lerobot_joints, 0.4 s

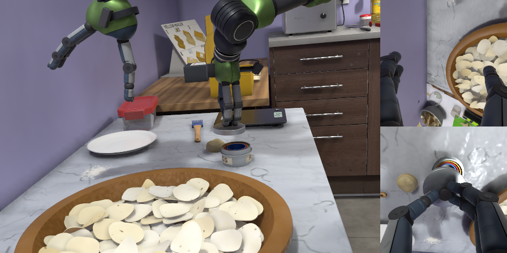R joints -35 18 60 -37 -86 -70, 509 -3 107, 3 5 -100, -37 93 4, 12, tips 0 -15 144, 12 14 146, -12 14 146. L joints 0 37 56 0 -104 0, 727 221 262, 48 0 -88, -88 0 -48, 126, tips 0 75 145, 12 -74 147, -12 -74 147. Torso joints 790. Base. Camera 407 924 364, 20 -94 -28, -98 -18 -10
{"right_j1.pos": -34.6, "right_j2.pos": 17.9, "right_j3.pos": 59.5, "right_j4.pos": -37.5, "right_j5.pos": -85.7, "right_j6.pos": -70.1, "right_grip.pos": 9, "right_thumb_x.pos": 0.0, "right_thumb_y.pos": -14.5, "right_thumb_z.pos": 144.4, "right_index_x.pos": 11.5, "right_index_y.pos": 14.3, "right_index_z.pos": 146.0, "right_middle_x.pos": -11.5, "right_middle_y.pos": 13.9, "right_middle_z.pos": 146.1, "left_j1.pos": 0.0, "left_j2.pos": 36.8, "left_j3.pos": 56.3, "left_j4.pos": 0.0, "left_j5.pos": -104.5, "left_j6.pos": -0.1, "left_grip.pos": 100, "left_thumb_x.pos": 0.0, "left_thumb_y.pos": 75.2, "left_thumb_z.pos": 145.4, "left_index_x.pos": 11.5, "left_index_y.pos": -74.1, "left_index_z.pos": 146.5, "left_middle_x.pos": -11.5, "left_middle_y.pos": -74.1, "left_middle_z.pos": 146.5, "t1.pos": 790.4, "forward.pos": 0.0, "left.pos": 0.0, "turn_left.pos": 0.0}

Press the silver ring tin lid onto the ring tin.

{"right_j1.pos": -36.2, "right_j2.pos": 19.3, "right_j3.pos": 51.9, "right_j4.pos": -37.6, "right_j5.pos": -81.7, "right_j6.pos": -65.0, "right_grip.pos": 0, "right_thumb_x.pos": 0.0, "right_thumb_y.pos": -4.0, "right_thumb_z.pos": 140.1, "right_index_x.pos": 11.5, "right_index_y.pos": 5.5, "right_index_z.pos": 143.0, "right_middle_x.pos": -11.5, "right_middle_y.pos": 4.5, "right_middle_z.pos": 142.6, "left_j1.pos": 0.0, "left_j2.pos": 36.9, "left_j3.pos": 56.2, "left_j4.pos": 0.0, "left_j5.pos": -104.4, "left_j6.pos": -0.1, "left_grip.pos": 100, "left_thumb_x.pos": 0.0, "left_thumb_y.pos": 75.2, "left_thumb_z.pos": 145.4, "left_index_x.pos": 11.5, "left_index_y.pos": -74.1, "left_index_z.pos": 146.5, "left_middle_x.pos": -11.5, "left_middle_y.pos": -74.1, "left_middle_z.pos": 146.5, "t1.pos": 790.4, "forward.pos": 0.0, "left.pos": 0.1, "turn_left.pos": 0.0}
